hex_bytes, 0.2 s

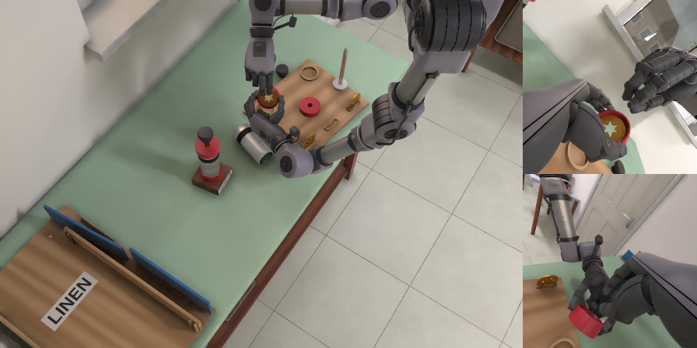R 8 1231 995, 1 99 -17, -5 -17 -98, 13, tips 15 33 125, 22 61 126, 5 61 125, -11 40 66, -27 37 59. L 11 1287 1002, 16 1 99, 99 0 -16, 54, tips 16 -11 125, 23 -79 125, 5 -81 125, -12 -43 56, -28 -40 50. Base. Camera 1419, 0 86 50, 100 1 0

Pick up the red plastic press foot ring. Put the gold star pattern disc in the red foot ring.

7A580788779B8478DEC628017B180080583E80080084B7FF8008008008008008007A08AB70B7096D486A98C800800800800800800800800800800800800800800800800800800
